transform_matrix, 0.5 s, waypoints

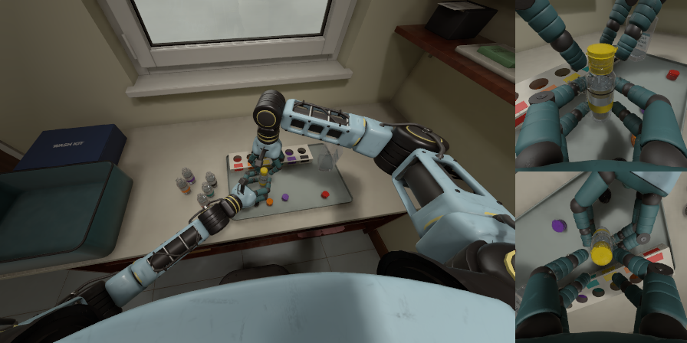R 455 -87 129, -1 0 -100, 44 90 -1, 29, tips 18 -23 131, 19 22 131, -19 23 131, -19 -22 131. L 434 -75 70, 62 -74 -26, -76 -64 1, 25, tips 18 20 130, 19 -21 131, -19 -21 130, -19 21 131. Base. Head -8 56. Camera 124 -10 602, 55 -8 -83, -14 -99 0
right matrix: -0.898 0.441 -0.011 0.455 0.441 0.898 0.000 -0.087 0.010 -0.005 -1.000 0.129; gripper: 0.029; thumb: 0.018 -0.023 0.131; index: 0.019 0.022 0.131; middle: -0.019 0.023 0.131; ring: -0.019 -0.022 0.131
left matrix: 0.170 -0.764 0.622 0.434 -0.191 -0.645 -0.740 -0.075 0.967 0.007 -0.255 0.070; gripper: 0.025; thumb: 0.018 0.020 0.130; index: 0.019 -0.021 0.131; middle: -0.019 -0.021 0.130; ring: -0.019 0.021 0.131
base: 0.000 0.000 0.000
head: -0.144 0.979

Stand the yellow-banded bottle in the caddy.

right matrix: -0.967 0.253 -0.012 0.457 0.253 0.967 -0.002 -0.083 0.011 -0.005 -1.000 0.129; index: 0.019 0.021 0.131; middle: -0.019 0.022 0.131; ring: -0.019 -0.022 0.130
left matrix: 0.170 -0.765 0.622 0.434 -0.191 -0.644 -0.740 -0.075 0.967 0.007 -0.255 0.070; gripper: 0.011; thumb: 0.018 0.004 0.124; index: 0.019 0.004 0.119; middle: -0.019 0.003 0.121; ring: -0.019 -0.004 0.121
